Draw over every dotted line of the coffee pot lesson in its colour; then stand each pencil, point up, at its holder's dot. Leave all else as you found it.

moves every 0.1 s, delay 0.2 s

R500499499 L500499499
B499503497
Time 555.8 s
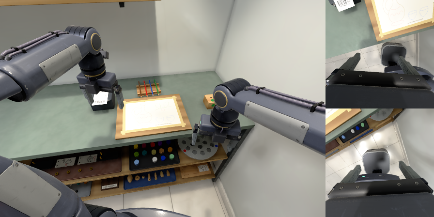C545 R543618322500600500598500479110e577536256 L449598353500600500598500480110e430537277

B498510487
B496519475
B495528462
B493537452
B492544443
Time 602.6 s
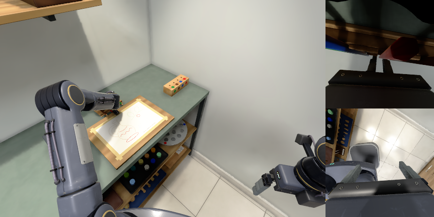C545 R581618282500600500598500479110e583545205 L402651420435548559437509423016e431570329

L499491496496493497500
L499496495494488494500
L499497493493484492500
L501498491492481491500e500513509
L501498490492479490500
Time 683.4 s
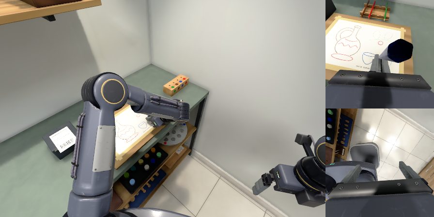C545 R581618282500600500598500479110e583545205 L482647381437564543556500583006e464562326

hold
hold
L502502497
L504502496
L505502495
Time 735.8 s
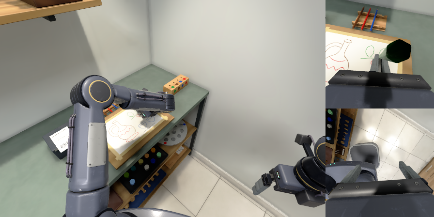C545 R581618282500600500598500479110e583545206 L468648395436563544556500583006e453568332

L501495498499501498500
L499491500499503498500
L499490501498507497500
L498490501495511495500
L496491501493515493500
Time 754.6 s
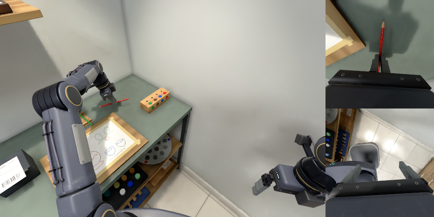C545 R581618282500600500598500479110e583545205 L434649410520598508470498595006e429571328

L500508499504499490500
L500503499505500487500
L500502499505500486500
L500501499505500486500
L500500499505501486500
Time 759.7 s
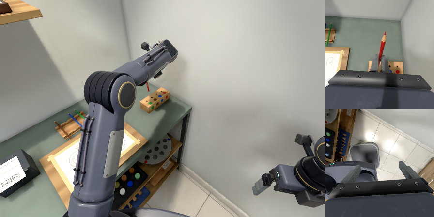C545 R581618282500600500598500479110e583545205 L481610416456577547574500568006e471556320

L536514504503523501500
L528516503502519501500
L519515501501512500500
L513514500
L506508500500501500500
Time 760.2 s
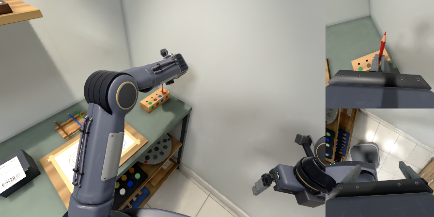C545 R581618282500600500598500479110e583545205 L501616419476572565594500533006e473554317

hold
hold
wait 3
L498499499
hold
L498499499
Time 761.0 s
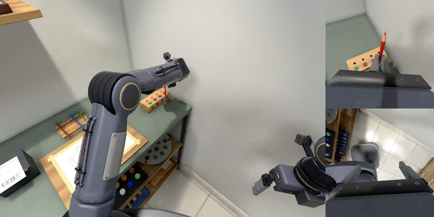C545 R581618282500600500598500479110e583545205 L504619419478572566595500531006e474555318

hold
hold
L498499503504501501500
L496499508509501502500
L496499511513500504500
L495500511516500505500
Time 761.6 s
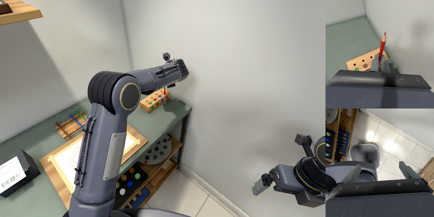C545 R581618282500600500598500479110e583545205 L503619420478569569595500531006e474555318

L495503510518500506500
L495504509519499506500
L498506506518500506500e531512496
L499508502517500506500e530515497
L499507499514500504500
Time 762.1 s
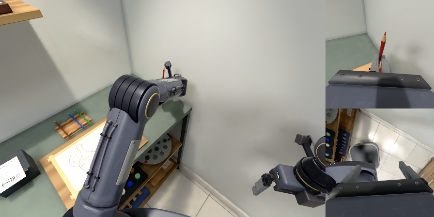C545 R581618282500600500598500479110e582545205 L501621426472542586595500531006e485557315

L500505498509500502500
L499502498504500501500
hold
hold
hold
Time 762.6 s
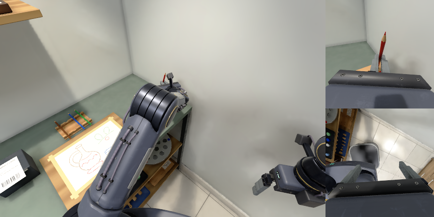C545 R581618282500600500598500479110e582545205 L501624426470524592595501531006e496562314

L499501500
L499503500
L499504500
L499503499
L500501497
L500500495
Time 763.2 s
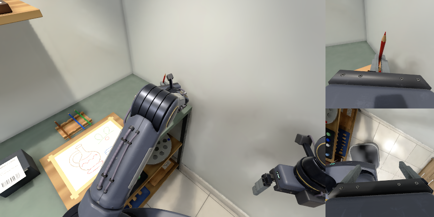C545 R581618282500600500598500479110e582545205 L501625427470524592595500531006e496563314

L500500496499500499500
L500500498498500499500
L498501501493500497500
L497501504488500496500
L496500507485500495500
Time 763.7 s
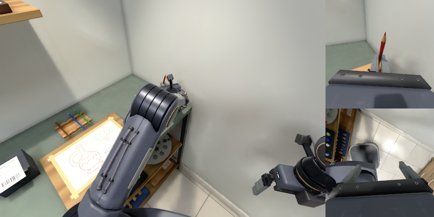C545 R581618282500600500598500479110e582545205 L501626426470527592595500531006e496563314

L496501509485500495500
L496502510485500495500
L496501510486500495500
L496500507491501497500
hold
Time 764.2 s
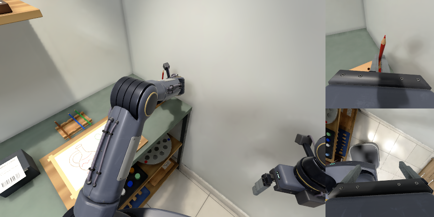C545 R581618282500600500598500479110e582545205 L500627430473553580595500532006e484561320

L499499500
hold
L499500500
L498504502498500499500
L497509505496500498500
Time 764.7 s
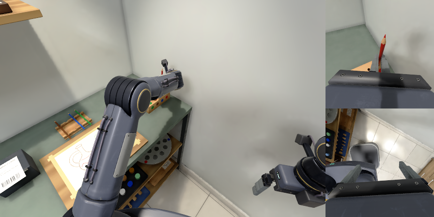C545 R581618282500600500598500479110e582545205 L499627432475558577595500531006e480562323

L497514504497500499500
L499516501
L500513499
L500508499500500500510
L499504499500500500509
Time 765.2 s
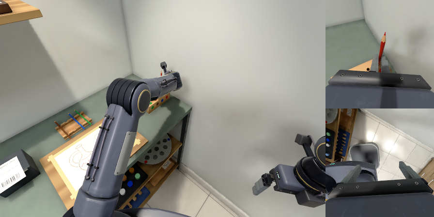C545 R581618282500600500598500479110e582545205 L498634433476562575595500531006e479565326

hold
L499500499
hold
hold
hold
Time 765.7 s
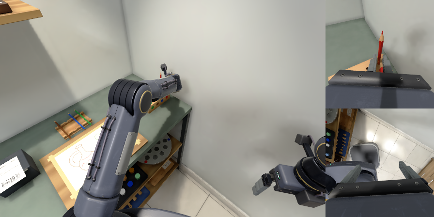C545 R581618282500600500598500479110e583545205 L499635433476562575595500531015e480566326

hold
hold
L502498491
L505496481
L509492470
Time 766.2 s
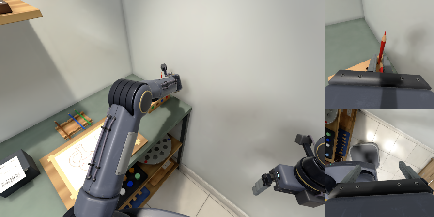C545 R581618282500600500598500479110e583545205 L499635433476562575595500531015e480566326

L509490466500499499500
L501489475497498497500
L489490486494496496500
L476493489492494494500
L467494486491494491500
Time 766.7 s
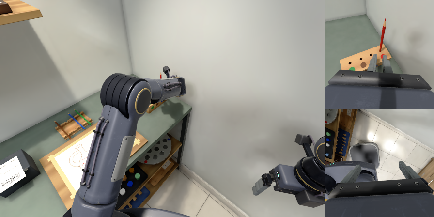C545 R581618282500600500598500479110e582545206 L501631419476564573595498532015e480557318

L456495483490494490500
L452497481491494491500
L451498480492494491500
L450499480492495491500
L449500481493496492500
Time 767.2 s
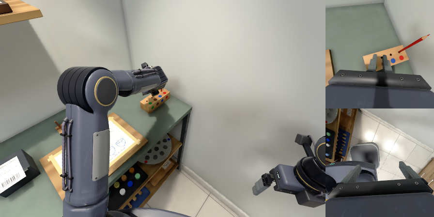C545 R581618282500600500598500479110e583545205 L481629411480578559589490544015e463550314

L451500481494496493500
L452500481494496493500
L450501481494496493500
L451502481494496493500
L453503482495497493500
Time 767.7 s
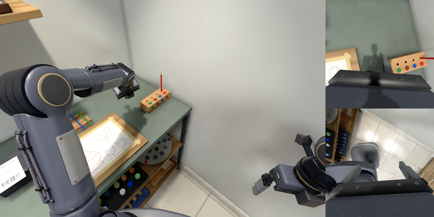C545 R581618282500600500598500479110e583545205 L453629401488587547584483552015e443545306

L452503481495497492500
L452503481495497492500
L454503482496497493500
L455504483496497493500
L456504483495497492500
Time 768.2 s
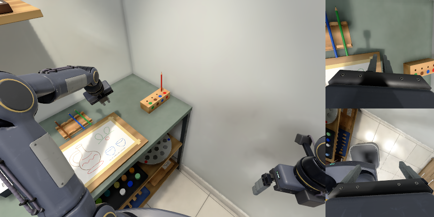C545 R581618282500600500598500479110e583545206 L428631391498592538577477559015e429544298

L456505483495497492500
L457506484496497492500
L458507484496497491500
L460508484496497490500
L463509486496497490500e478517505
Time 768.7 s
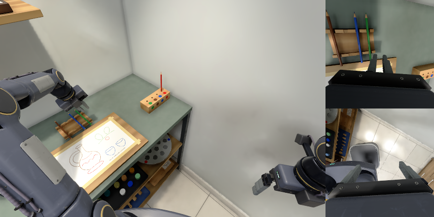C545 R581618282500600500598500479110e583545206 L403634383511595531570471566015e420547296

L470509488496498490500
L478510491496498490500
L488509496497498492500
L494509498498499495500
L499505499
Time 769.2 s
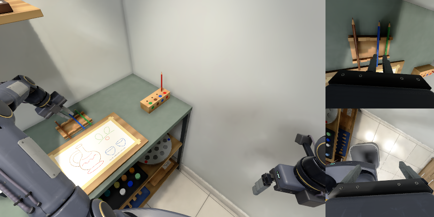C545 R581618282500600500598500479110e583545206 L387639377528593524560463571015e409556299

hold
hold
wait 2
L501499499
L502499499
hold
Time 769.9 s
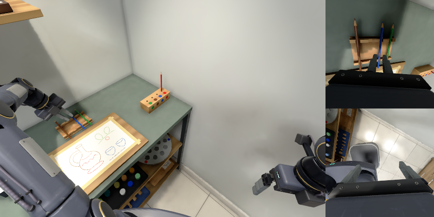C545 R581618282500600500598500479110e583545206 L386642377530592523559463572015e407559301

hold
hold
L502507501
L504516504
L507523506
L508523505
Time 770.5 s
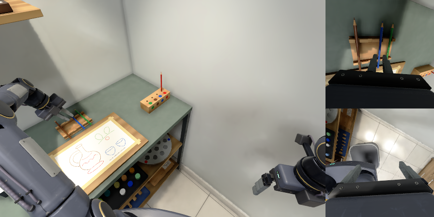C545 R581618282500600500598500479110e583545206 L387643377530592523559463572015e407559301

L506516503
L504508501
L502503500
hold
hold
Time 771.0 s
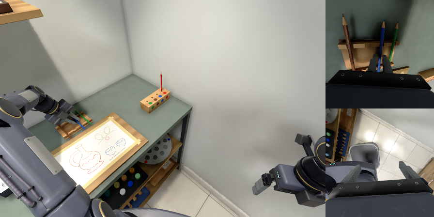C545 R581618282500600500598500479110e583545206 L390653379530592523559463572015e406563305

L500498499500500500495
hold
L501499499500500500495
hold
L500499499500500500497
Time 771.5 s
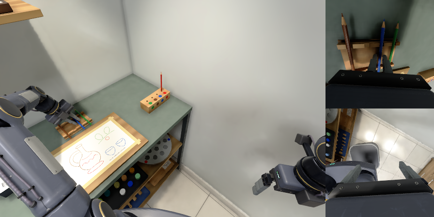C545 R581618282500600500598500479110e583545206 L390653379530592523559463572012e406563305

hold
hold
L501499499501500500497
hold
L500499499500500500500
hold
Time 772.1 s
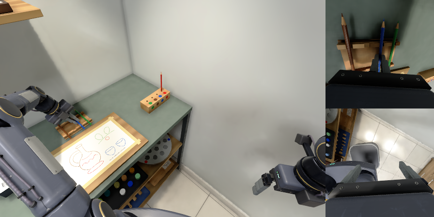C545 R581618282500600500598500479110e583545206 L390653379530592524559462572006e406563305

hold
hold
L501492499
L501485500
L502482501499497501500
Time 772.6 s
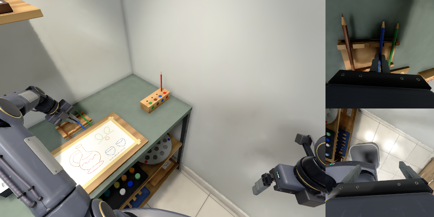C545 R581618282500600500598500479110e583545206 L390653379531592523559462572006e406563305

L505484503497493501500
L512485507495488501500
L519486512494484501500
L527488518493481501500
L533491522492480501500
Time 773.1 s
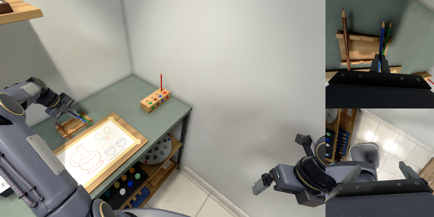C545 R581618282500600500598500479110e583545206 L393644382526594522549467581006e410559304

L538494525492480501500
L541497526492480500500
L541501527492480498500
L542504527492480498500
L541508526493479497500
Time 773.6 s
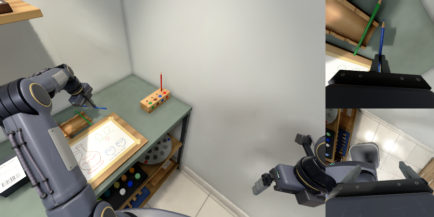C545 R581618282500600500598500479110e583545206 L413641395518597516516481597006e421558313

L538510524493478497500
L531513519493479496500
L524514514494481496500
L514514508496486497500
L507513504498491497500
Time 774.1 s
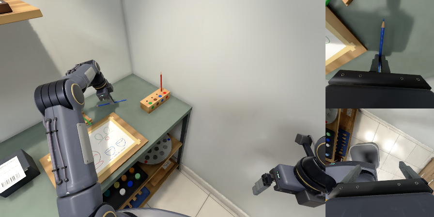C545 R581618282500600500598500479110e583545205 L432647408519598509476496597006e433567327

L503511501501495494500
L501508500504499490500
L500503499505500487500
L500500499505500486500
L500500499505500486500
